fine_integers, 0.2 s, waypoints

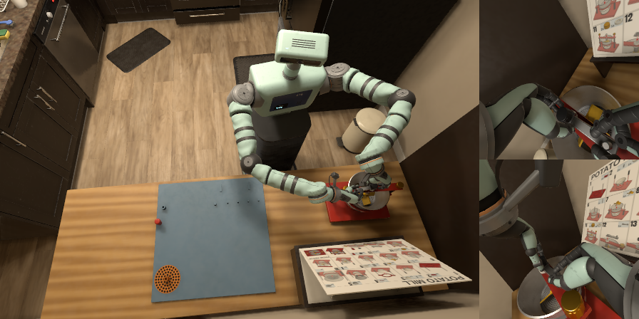R 580 140 217, -42 81 -40, 89 45 0, 0, tips 13 31 105, 13 48 105, 5 37 62. L 583 203 225, 0 0 -100, -45 -90 0, 33, tips 13 -16 105, 17 -62 105, 3 -62 105. Base. Camera 791 -400 1207, -42 9 -90, 24 97 -1
57964,14023,21719,-10751,-17536,-6993,0,1302,3087,10464,1331,4840,10529,535,3670,6208,58303,20265,22505,30566,-7193,-22,3314,1281,-1598,10460,1741,-6181,10511,300,-6163,10485,0,0,0

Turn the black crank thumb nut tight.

57976,13972,21718,-10753,-17535,-6990,0,1287,3083,10376,1350,4801,10494,533,3663,6208,58312,20118,22534,30464,-7591,-38,2371,1281,-2198,10460,1741,-5781,10511,300,-5763,10485,0,-1,3
